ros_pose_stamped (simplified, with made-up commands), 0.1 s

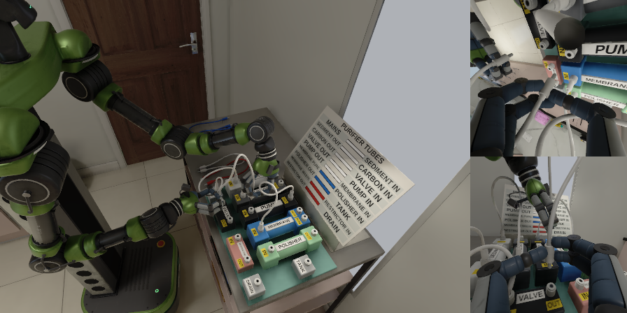R 521 -138 1017, 99 -1 11, -4 -98 21, 5, tips 0 -10 125, 12 11 131, -12 12 131. L 621 -151 1021, -44 -48 -76, 89 -13 -44, 0, tips 0 7 127, 12 -14 131, -12 3 126. Base. Camera 491 -695 1757, 9 71 -70, 99 -12 1
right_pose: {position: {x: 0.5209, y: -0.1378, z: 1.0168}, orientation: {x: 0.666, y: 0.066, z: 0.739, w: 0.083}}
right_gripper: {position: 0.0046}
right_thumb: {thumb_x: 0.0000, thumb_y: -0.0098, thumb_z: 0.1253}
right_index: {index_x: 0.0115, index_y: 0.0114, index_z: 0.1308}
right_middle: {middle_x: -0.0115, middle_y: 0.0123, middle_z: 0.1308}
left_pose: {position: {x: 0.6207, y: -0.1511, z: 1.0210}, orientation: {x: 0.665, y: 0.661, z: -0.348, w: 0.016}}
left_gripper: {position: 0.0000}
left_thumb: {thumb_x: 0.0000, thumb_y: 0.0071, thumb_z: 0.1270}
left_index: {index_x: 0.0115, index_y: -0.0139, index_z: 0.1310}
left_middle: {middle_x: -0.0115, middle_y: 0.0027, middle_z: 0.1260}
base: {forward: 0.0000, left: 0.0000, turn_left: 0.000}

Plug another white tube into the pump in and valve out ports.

right_pose: {position: {x: 0.4981, y: -0.1510, z: 0.9812}, orientation: {x: 0.696, y: -0.005, z: 0.714, w: 0.075}}
right_gripper: {position: 0.0000}
right_thumb: {thumb_x: 0.0000, thumb_y: 0.0035, thumb_z: 0.1169}
right_index: {index_x: 0.0115, index_y: -0.0026, index_z: 0.1216}
right_middle: {middle_x: -0.0115, middle_y: -0.0027, middle_z: 0.1216}
left_pose: {position: {x: 0.6206, y: -0.1519, z: 0.9869}, orientation: {x: 0.667, y: 0.656, z: -0.352, w: 0.020}}
left_thumb: {thumb_x: 0.0000, thumb_y: -0.0134, thumb_z: 0.1092}
left_index: {index_x: 0.0115, index_y: 0.0105, index_z: 0.1167}
left_middle: {middle_x: -0.0115, middle_y: 0.0113, middle_z: 0.1189}
